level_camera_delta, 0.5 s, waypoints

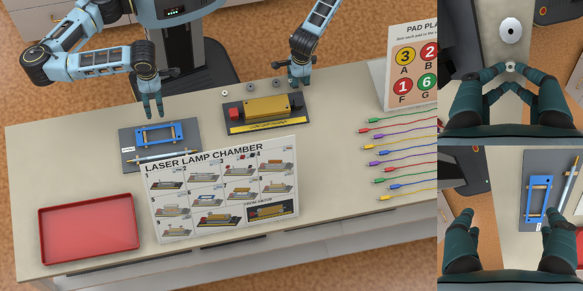R -217 1690 872, 0 100 0, 16 0 -99, 112, tips 19 -66 131, 19 66 131, -19 66 131, -19 -66 131. L 229 1808 987, 0 100 0, -17 0 98, 12, tips 18 14 131, 19 -14 131, -19 -6 128, -19 6 128. Base. Camera 2625, -1 92 39, 100 1 0

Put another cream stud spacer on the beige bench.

R500500499500500500500t500500500i500500500m500500500r500500500 L501502500500500500489t500499500i500499500m500499500r500499500 B500500500
